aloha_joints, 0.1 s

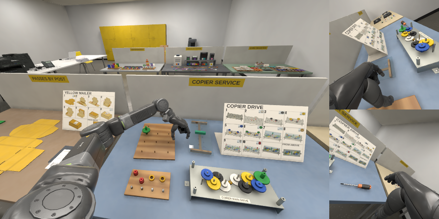R joints -31 63 45 131 57 -52 22, 406 -412 222, 42 2 -91, 91 5 42, 96, tips 15 -12 123, 21 106 124, 4 106 125, -13 107 122, -28 104 102. L joints 58 56 -50 82 95 -68 -29, 522 301 114, -11 -11 -99, -69 73 0, 40, tips 15 -9 125, 15 -85 125, 6 -43 74, -10 -40 66, -21 -40 59. Torso joints 294. Base. Head 38 30. Camera 82 55 607, 66 53 -53, 62 -79 -2
[1.016, 0.971, -0.881, 1.427, 1.664, -1.192, -0.500, 0.42, 0.015, -0.009, 0.125, 0.015, -0.085, 0.125, 0.006, -0.043, 0.074, -0.010, -0.040, 0.066, -0.021, -0.040, 0.059, -0.538, 1.096, 0.784, 2.286, 0.997, -0.910, 0.384, 1.00, 0.015, -0.012, 0.123, 0.021, 0.106, 0.124, 0.004, 0.106, 0.125, -0.013, 0.107, 0.122, -0.028, 0.104, 0.102, 0.294, 0.000, 0.000, 0.000, 0.663, 0.522]

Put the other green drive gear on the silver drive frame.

[0.984, 1.060, -0.873, 1.373, 1.719, -1.153, -0.546, 0.42, 0.015, -0.008, 0.125, 0.015, -0.085, 0.125, 0.006, -0.043, 0.074, -0.010, -0.040, 0.066, -0.021, -0.040, 0.060, -0.539, 1.096, 0.781, 2.285, 0.993, -0.908, 0.385, 1.00, 0.015, -0.012, 0.123, 0.021, 0.106, 0.124, 0.004, 0.106, 0.125, -0.013, 0.107, 0.122, -0.028, 0.104, 0.102, 0.295, 0.000, 0.000, 0.000, 0.662, 0.523]
